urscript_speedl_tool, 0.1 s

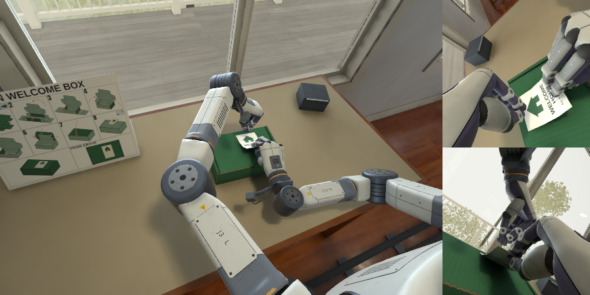R 175 648 491, -21 57 79, -11 -82 56, 0, tips 14 40 123, 22 49 125, 7 50 125, -10 44 56, -22 42 51. L 147 637 559, -3 100 -1, -93 -3 -37, 0, tips 13 -39 124, 22 -48 125, 4 -49 125, -13 -51 122, -28 -53 109. Base. Camera 775, 7 80 59, 100 -9 0

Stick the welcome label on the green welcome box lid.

speedl(in_tool([-0.004, -0.062, 0.013, 0.00, 0.00, 0.00]), a=5) # right
rq_move(255) # right
set_thumb([0.000, 0.000, 0.000]) # right
set_index([0.000, 0.000, 0.000]) # right
set_middle([0.000, 0.000, 0.000]) # right
set_ring([0.000, 0.000, 0.000]) # right
set_little([0.000, 0.000, 0.000]) # right
speedl(in_tool([0.000, -0.006, 0.075, 0.00, 0.00, 0.00]), a=5) # left
rq_move(255) # left
set_thumb([0.000, 0.000, 0.000]) # left
set_index([0.000, 0.000, 0.000]) # left
set_middle([0.000, 0.000, 0.000]) # left
set_ring([0.000, 0.000, 0.000]) # left
set_little([0.000, 0.000, 0.000]) # left
set_base([0.000, 0.000, 0.00])
